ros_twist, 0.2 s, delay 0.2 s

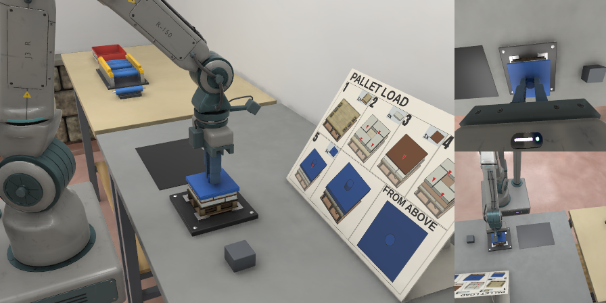R 393 -33 86, 0 0 -100, -1 -100 0, 16. Base. Camera 88 -770 552, 37 81 -46, 91 -42 0

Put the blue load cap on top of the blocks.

twist: {linear: {x: 0.000, y: -0.001, z: -0.015}, angular: {x: 0.00, y: 0.00, z: 0.00}}
gripper: {position: 0.006}
cmd_vel: {linear: {x: 0.000, y: 0.000}, angular: {z: 0.00}}
